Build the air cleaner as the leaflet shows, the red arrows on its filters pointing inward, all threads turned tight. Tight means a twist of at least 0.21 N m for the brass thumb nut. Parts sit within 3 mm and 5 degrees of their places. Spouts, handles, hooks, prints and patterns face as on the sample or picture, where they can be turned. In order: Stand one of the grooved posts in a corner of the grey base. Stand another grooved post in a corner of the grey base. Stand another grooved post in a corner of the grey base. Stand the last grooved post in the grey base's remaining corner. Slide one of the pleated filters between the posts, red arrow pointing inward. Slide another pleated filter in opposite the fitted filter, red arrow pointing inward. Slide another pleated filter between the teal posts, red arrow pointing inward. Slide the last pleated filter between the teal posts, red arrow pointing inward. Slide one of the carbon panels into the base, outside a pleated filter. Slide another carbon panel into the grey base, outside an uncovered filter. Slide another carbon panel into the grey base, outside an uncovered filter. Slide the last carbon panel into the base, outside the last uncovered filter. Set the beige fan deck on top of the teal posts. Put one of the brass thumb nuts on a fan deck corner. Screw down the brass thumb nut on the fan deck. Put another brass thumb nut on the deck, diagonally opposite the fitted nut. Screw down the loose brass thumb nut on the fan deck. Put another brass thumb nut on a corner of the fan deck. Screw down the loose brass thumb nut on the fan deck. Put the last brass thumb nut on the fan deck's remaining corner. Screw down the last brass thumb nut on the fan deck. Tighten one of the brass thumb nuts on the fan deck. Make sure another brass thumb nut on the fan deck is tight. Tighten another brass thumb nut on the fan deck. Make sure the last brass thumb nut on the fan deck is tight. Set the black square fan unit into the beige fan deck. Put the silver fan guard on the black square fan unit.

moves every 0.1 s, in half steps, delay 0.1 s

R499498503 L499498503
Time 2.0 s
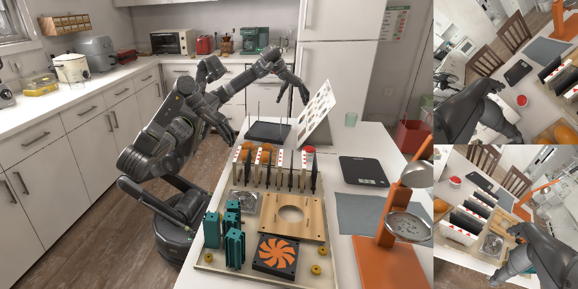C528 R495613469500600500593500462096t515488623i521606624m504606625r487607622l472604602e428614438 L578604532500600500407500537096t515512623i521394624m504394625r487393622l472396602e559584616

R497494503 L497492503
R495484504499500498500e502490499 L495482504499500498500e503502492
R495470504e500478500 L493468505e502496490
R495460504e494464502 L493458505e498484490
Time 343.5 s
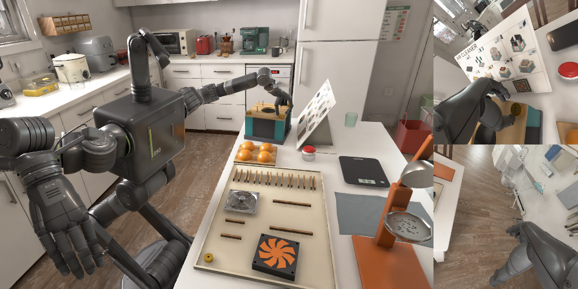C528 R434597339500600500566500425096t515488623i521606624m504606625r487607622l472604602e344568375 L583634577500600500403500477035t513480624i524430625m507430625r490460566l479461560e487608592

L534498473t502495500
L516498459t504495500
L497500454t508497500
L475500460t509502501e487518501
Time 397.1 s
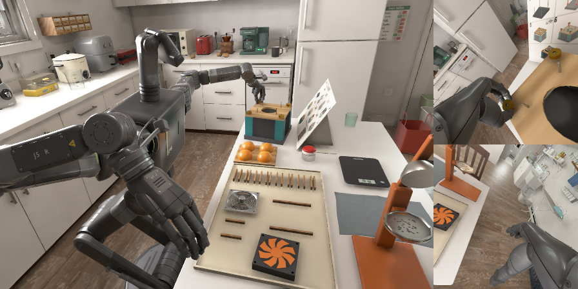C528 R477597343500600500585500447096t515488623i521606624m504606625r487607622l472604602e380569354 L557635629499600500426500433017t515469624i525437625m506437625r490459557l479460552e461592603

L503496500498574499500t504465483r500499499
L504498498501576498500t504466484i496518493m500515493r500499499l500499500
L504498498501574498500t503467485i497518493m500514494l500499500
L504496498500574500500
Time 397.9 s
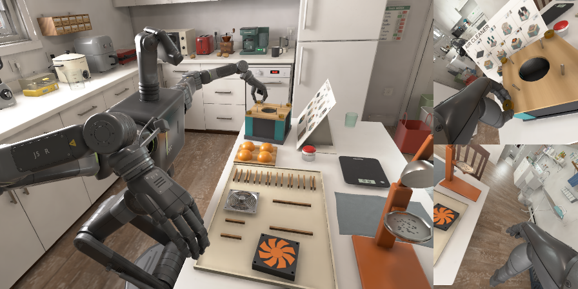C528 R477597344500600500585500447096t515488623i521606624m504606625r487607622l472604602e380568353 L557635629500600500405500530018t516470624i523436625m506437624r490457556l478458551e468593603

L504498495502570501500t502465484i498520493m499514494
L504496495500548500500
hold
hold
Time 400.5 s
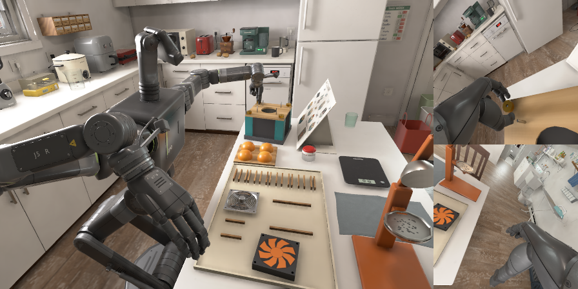C528 R477597344500600500585500447096t515488623i521606624m504606625r487607622l472604602e380568354 L557635629501600501508501400032t515477624i524430625m507430625r490460566l478461559e482591599

L500498497499476502500
L498498499
hold
hold
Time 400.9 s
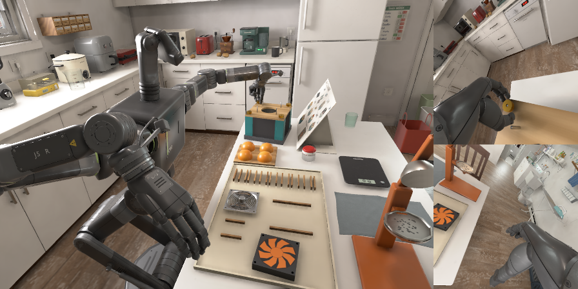C528 R477597344500600500585500447096t515488623i521606624m504606625r487607622l472604602e380568354 L557635629500600500525500403032t515477624i524430625m507430625r490460566l478461559e484591598

hold
hold
L501500498
hold
L501500498
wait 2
Lt500498500i500503500m500503500
L501498498500502500500t500492500i500508500m500508500
Lt500497500i500501500m500501500
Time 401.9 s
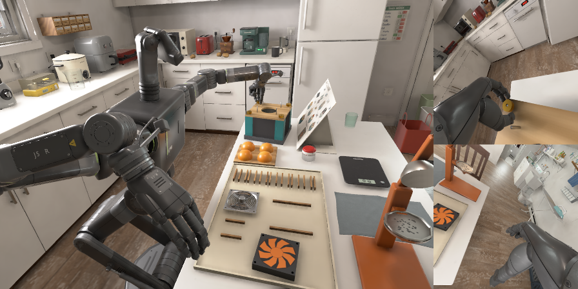C528 R477597344500600500585500447096t515488623i521606624m504606625r487607622l472604602e380568354 L557635629500600500525500403029t515476624i524431625m507432625r490460566l478461559e484591598

L500498500500504500500t501484496i499507498m499507498r500500498l501500499
L501500498500506500500t503472489i498513495m499512494r500500497l501500497
L501498498500512500500t502476491i498511496m499511495
L502498501500536500500t503477492i498511497r500500497l501500497
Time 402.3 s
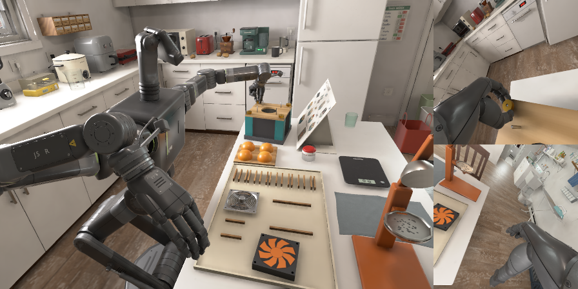C528 R477597343500600500585500447096t515488623i521606624m504606625r487607622l472604602e380568354 L557635629500600500522500402019t515470623i524435624m506436624r490460564l479460557e483591599

L502498501500560500500t503475490i498513496m500511496r500500497
L500498500500574500500t503472489i499514496l500500498
L503498500501578498500t503468486i499516495m500513495r500500497l500500498
L503498500501578498500t503465483i498518493m500514493l500500498e436508514
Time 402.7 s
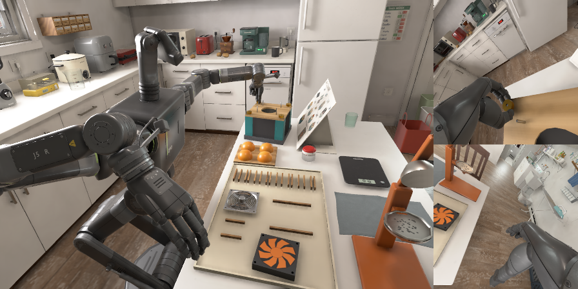C528 R477597343500600500585500447096t515488623i521606624m504606625r487607622l472604602e380568354 L557635629500600500481500402018t517469623i524435625m506437624r490460561l479460555e471591602

L503498500501578498500t502464482i497518493m500515493r500500497l500499498
L503498500500578500500t501461481i496521492m500518492l500499498
L506498499500578500500r499499498
L506498499500578500500e468510503
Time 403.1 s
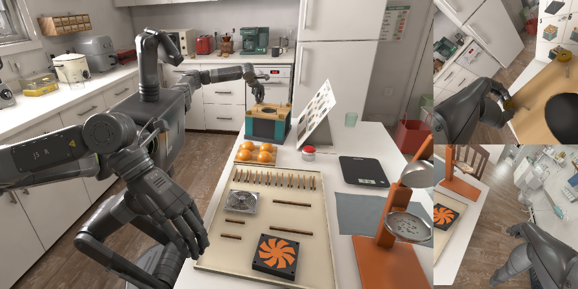C528 R477597344500600500585500447096t515488623i521606624m504606625r487607622l472604602e380568354 L556635629499600500429500430017t519469624i524436625m507438624r490460557l479459552e461592603

L504498498501578498500m499517492l500499499
L505498496501578498500t497461481r500499499
L505498494501576498500
L505496494501558498500
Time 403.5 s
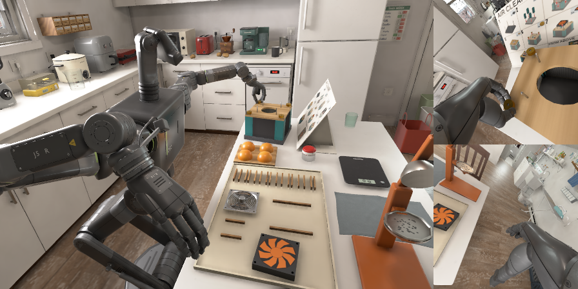C528 R477597344500600500585500447096t515488623i521606624m504606625r487607622l472604602e380568353 L556635630500600500405500469016t523468623i523435625m506439624r490459557l478458551e459593603

L505496494500540500500t493462481m499515493r500498499
L506496492500532500500t491463481
L505496491500528500500t489464482m500513493
L505496494500528500500
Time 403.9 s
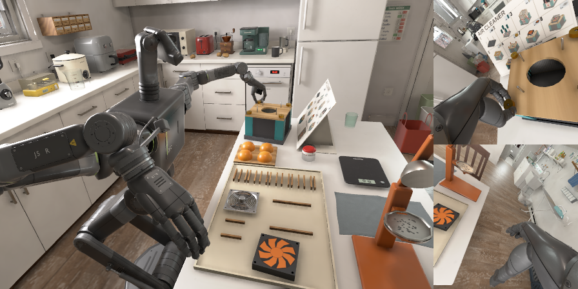C528 R477597344500600500585500447096t515488623i521606624m504606625r487607622l472604602e380568353 L556635630500600500400500498014t524468623i522435625m504441624r490457556l478458551e461594603

L501498498500498500500t488465482i498521492
Lt487465482
hold
Lt487465482
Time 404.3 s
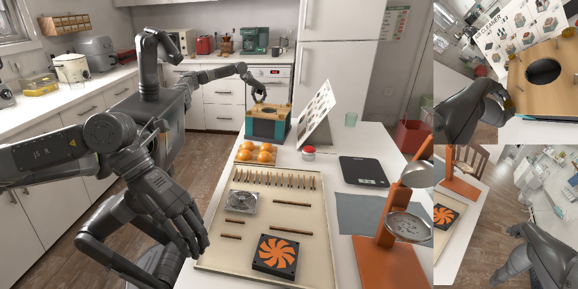C528 R477597343500600500585500447096t515488623i521606624m504606625r487607622l472604602e380568353 L556635629501600500400501497015t523468623i523435625m504440624r490457556l478458551e460593603

hold
Lt492469486i498518494m501512494
Lt494487496i500508498m501505498
Lt500501500i500499500m500499500
hold
Lt499501500i499498500m500498500
Lt498501500i500498500m500497500
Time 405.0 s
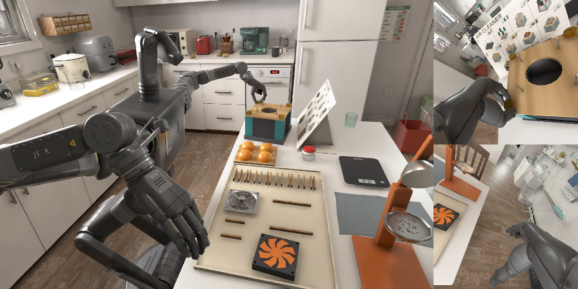C528 R477597344500600500585500447096t515488623i521606624m504606625r487607622l472604602e380568353 L556635630501600500400501497019t525470624i523433625m504439624r490457556l478458551e461593603

Lt498504500i500496500m500494500
Lt494509500i500494500m501490500r500501502l500501501
Lt492508500i500496500m502491501r500502506l500502505
L501498498t494504501i501499500m502495501r500502504l500502504
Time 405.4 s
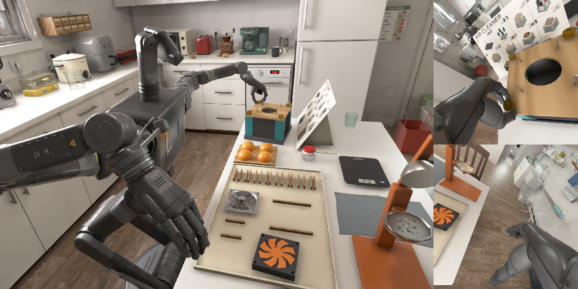C528 R477597344500600500585500447096t515488623i521606624m504606625r487607622l472604602e380568354 L557635629501600500400501498032t520476624i523428625m504431624r490458557l478459552e461593603

Lr500502506
Lt499499500r500501505l501501503
Ll501501503
Lt499500500
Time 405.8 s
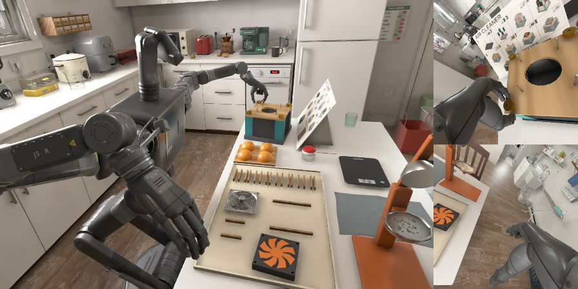C528 R477597344500600500585500447096t515488623i521606624m504606625r487607622l472604602e380568354 L557635629501600500400501497035t516478624i524428625m506428625r490460565l479461557e461593603

L501496498r500500501l500500502
L501478498r500500501
L502454497
L516438489500492500500
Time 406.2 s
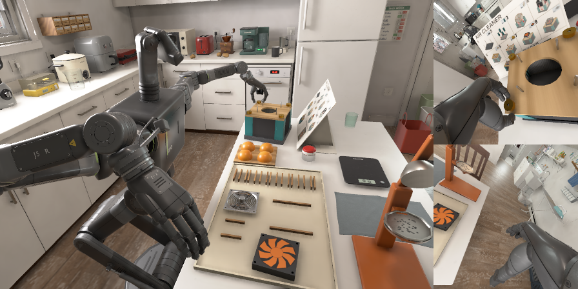C528 R477597344500600500585500447096t515488623i521606624m504606625r487607622l472604602e380568354 L557633630501600500400501497036t515479625i524428625m506428625r490460566l479461559e461593603

L535436481500482500500
L547454476500472500500
L548474474502466501500
L544488476502462501500
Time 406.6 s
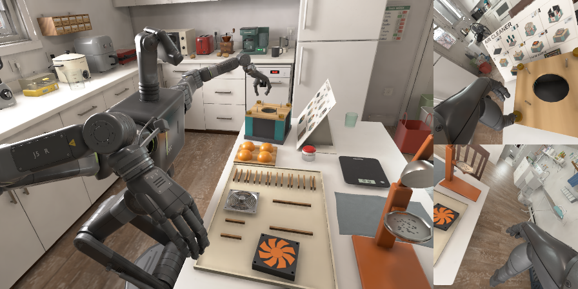C528 R477597343500600500585500447096t515488623i521606624m504606625r487607622l472604602e380568353 L564622626501600500402501480036t515479625i524428625m506428625r490460566l478461559e467591603

L544494476500462500500
L543498478500462500500
L547498476500460500500
L547500476500460500500
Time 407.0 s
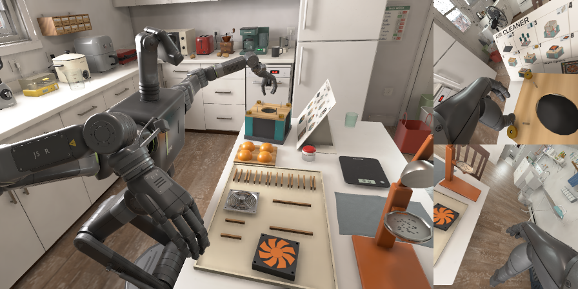C528 R477597344500600500585500447096t515488623i521606624m504606625r487607622l472604602e380568354 L572621622500600500409500458036t515479625i524428625m506428625r490460566l478461559e475590601

L547500476500460500500
L544502476500460500500
L544502476500462500500
L544504476500462500500
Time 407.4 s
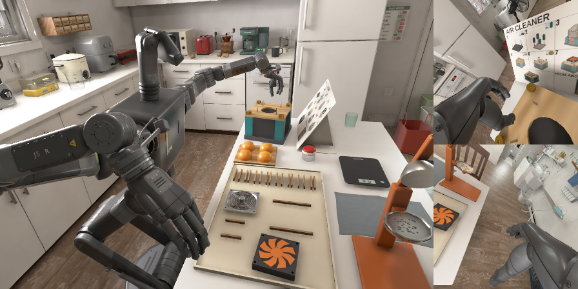C528 R477597344500600500585500447096t515488623i521606624m504606625r487607622l472604602e380568354 L581622617500600500425500434036t515479625i524428625m506428625r490460566l478461559e486589598

L544506476502460501500e563490471
L546510477502460501500e565490465
L546510477500462500500e565488462
L543530478500470500500e559500463
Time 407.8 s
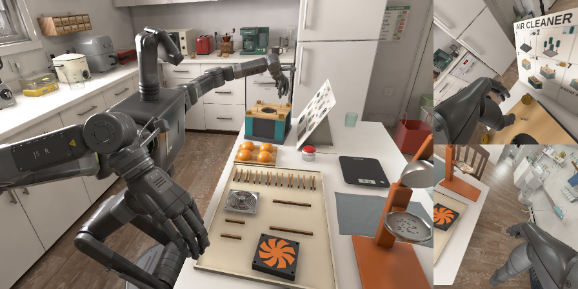C528 R477597343500600500585500447096t515488623i521606624m504606625r487607622l472604602e380568354 L591624612500600500448500414036t515479625i524428625m506428625r490460566l478461559e499587591

L539546479500478500500e549508467
L525554487
L509546495500496500500
L501526498
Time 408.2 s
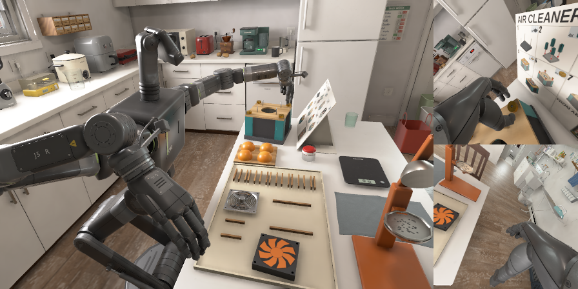C528 R477597343500600500585500447096t515488623i521606624m504606625r487607622l472604602e380568354 L596633610500600500457500410036t515479625i524428625m506428625r490460566l478461559e506590586

hold
hold
hold
hold
hold
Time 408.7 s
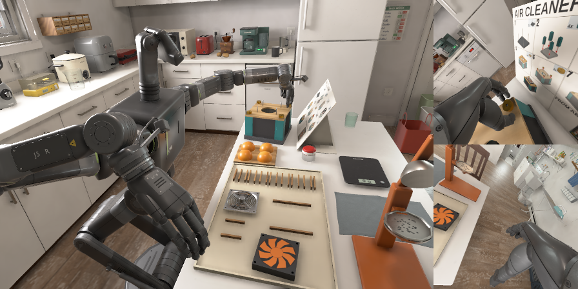C528 R477597343500600500585500447096t515488623i521606624m504606625r487607622l472604602e380568354 L596635610500600500457500410036t515479625i524428625m506428625r490460566l478461559e506590586

hold
L500498500
hold
L500498500
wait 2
L499500502t500495500i500504500m500504500
L499500502500502500500t500490500i500510500m500510500
Lt500495499i500502499m500502499
L500500500500504500500t501482495i499508498m500508497r500500498l500499499
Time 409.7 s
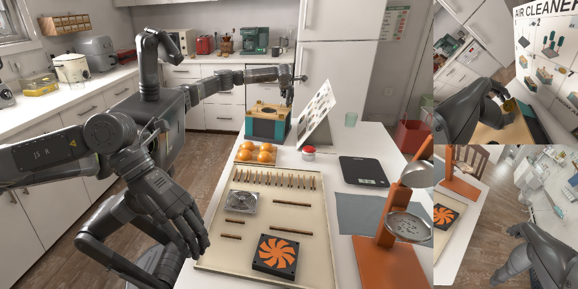C528 R477597343500600500585500447096t515488623i521606624m504606625r487607622l472604602e380568354 L596635610500600500457500410023t515473625i524434625m506434625r490460566l478461559e506590587

L500500500500506500500t503469487i498515495m500513494r500500497l501499498
L502498501502508501500t505460480i497520493m499519492r500500497l501499497
L502498501502514501500m499516493r500500497
L502498501500522500500i497520493r500500497l500500498
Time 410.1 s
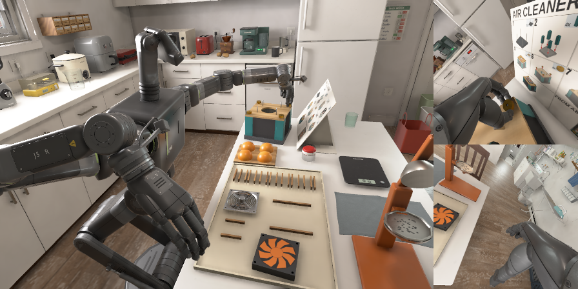C528 R477597343500600500585500447096t515488623i521606624m504606625r487607622l472604602e380568354 L596635610499600500453500412018t515469623i524435625m505437624r490460563l479460557e505590587

L502498501498526499500t505462481r500500497l500500498
L502498501500524500500r500500497l500499498
L502498501500524500500l500499498
L502498501500526500500t503462481r500499497l500499498
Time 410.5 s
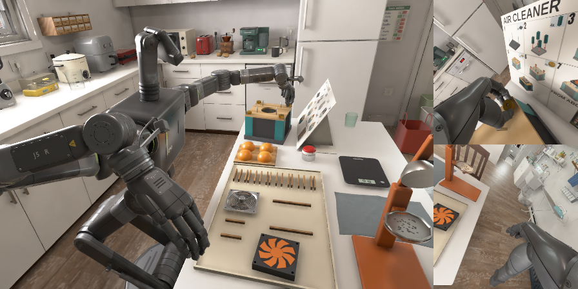C528 R477597343500600500585500447096t515488623i521606624m504606625r487607622l472604602e380568354 L596635610499600500439500421017t517469623i524435625m504438624r490460559l479460554e501591590

L502498501500526500500
L503498500500526500500
L503498500500526500500t502462481r499499499l500499498
L503498500500524500500
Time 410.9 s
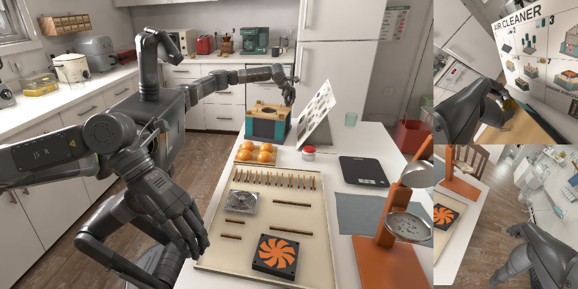C528 R477597343500600500585500447096t515488623i521606624m504606625r487607622l472604602e380568354 L596635610499600500426500433017t517469624i524435625m504438624r490459557l478459552e498591592

L503498500500516500500
Lt501463481m501515493r500498499
hold
hold
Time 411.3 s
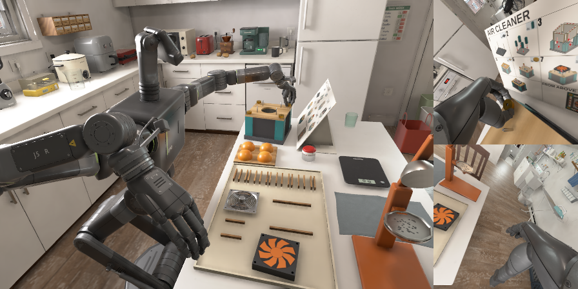C528 R477597343500600500585500447096t515488623i521606624m504606625r487607622l472604602e380568354 L596635610499600500420500440017t518468623i524435625m504438624r490457556l478458551e497591592

hold
L503498500500504500500
L503498500500510500500
L503498500498516499500t499463482i496521492
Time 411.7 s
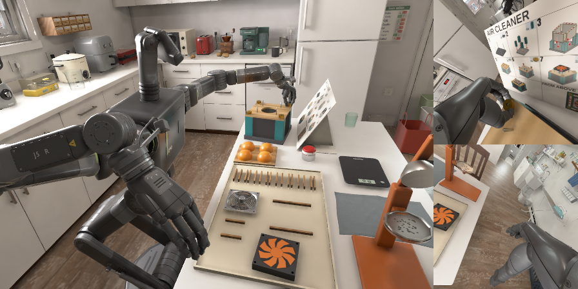C528 R477597343500600500585500447096t515488623i521606624m504606625r487607622l472604602e380568354 L596635610499600501418500443017t518468623i524435625m504438624r490457556l478458550e497591592

L503498500498522499500
L503498500500526500500
L503498500500528500500
L503498500500528500500
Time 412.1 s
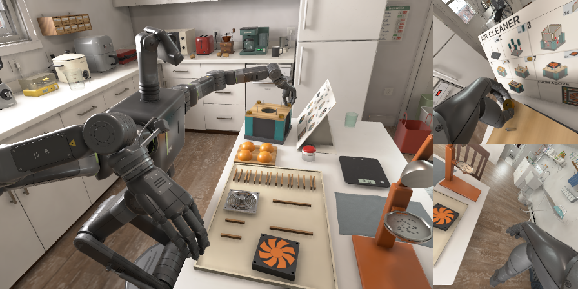C528 R477597343500600500585500447096t515488623i521606624m504606625r487607622l472604602e380568354 L596635610499600500410500456017t518469624i523435625m504438624r490457556l478458550e496592593

L504498498500526500500
L504498498500526500500
L504498498500528500500t497463481
L504498498498528499500
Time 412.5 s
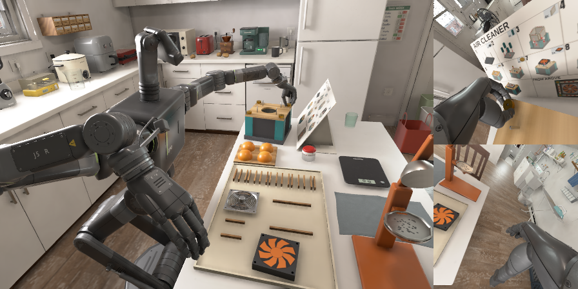C528 R477597344500600500585500447096t515488623i521606624m504606625r487607622l472604602e380568354 L596635611499600501404500473017t519468624i523435625m504439624r490457556l478458550e496592593

L502498497498526499500
L502498497500518500500
L502498497500508500500t495463481
hold
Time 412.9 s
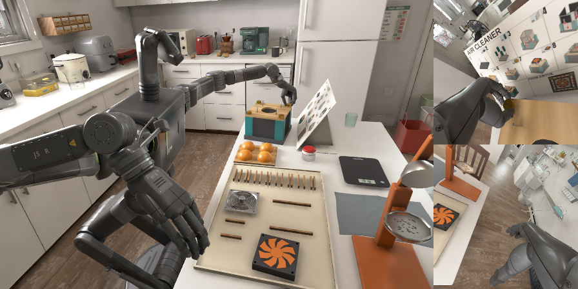C528 R477597344500600500585500447096t515488623i521606624m504606625r487607622l472604602e380568354 L596635611500600501401500484017t519468624i523435625m504439624r490457556l478458550e496592593

hold
hold
Lt494463481
hold
hold
Lt493463481
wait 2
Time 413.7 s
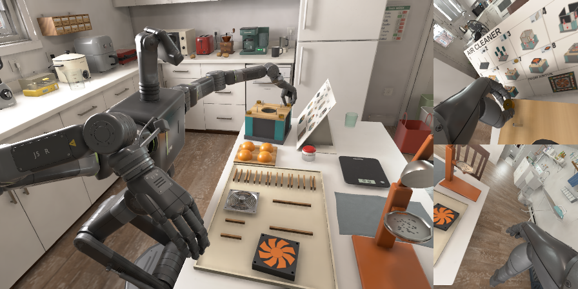C528 R477597344500600500585500447096t515488623i521606624m504606625r487607622l472604602e380568354 L596635611500600500401500484017t518468624i523435625m504439624r490457556l478458550e496592593

L502498497500506500500t492463481
L502498497500510500500
L504498498499516502500
L504498498499520502500
